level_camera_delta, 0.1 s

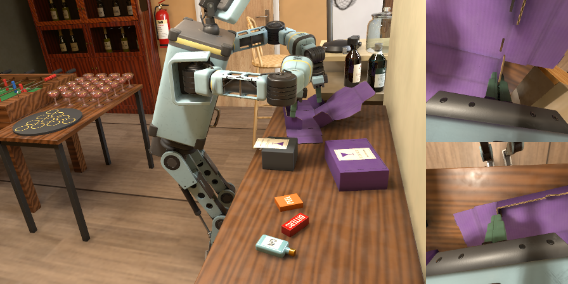R 275 601 1469, -11 99 2, 11 0 99, 0. L 434 621 1667, 11 99 -2, 12 1 99, 2. Base. Camera 675, -4 43 90, 100 10 0

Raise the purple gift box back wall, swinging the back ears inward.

R500505499500500500500 L491498500497501482498 B500500500
